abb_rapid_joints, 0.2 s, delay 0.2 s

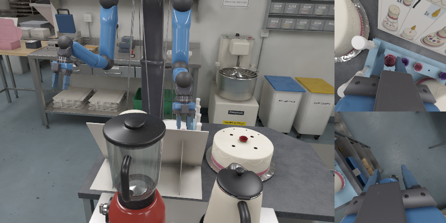R joints 19 3 123 3 -106 -5, 476 -341 210, 36 -7 -93, -21 -98 -1, 61. L joints 12 15 90 -2 -84 5, 597 333 120, 36 10 -93, 29 -96 1, 32. Torso joints 804. Base. Camera 1578 451 696, -88 -18 -44, -21 98 3
T_ROB_R: MoveAbsJ [19.0,3.5,123.4,2.8,-105.7,-5.4], vmax, fine, tool0;
T_ROB_R: g_MoveTo 61.1;
T_ROB_L: MoveAbsJ [12.1,15.2,90.4,-1.5,-83.5,4.8], vmax, fine, tool0;
T_ROB_L: g_MoveTo 31.9;
Set_torso [803.6];
Set_base [0.0,0.0,0.0];

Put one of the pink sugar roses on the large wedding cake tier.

T_ROB_R: MoveAbsJ [19.0,3.4,123.4,2.8,-105.7,-5.3], vmax, fine, tool0;
T_ROB_L: MoveAbsJ [16.4,19.1,100.5,0.3,-97.5,0.3], vmax, fine, tool0;
T_ROB_L: g_MoveTo 20.2;
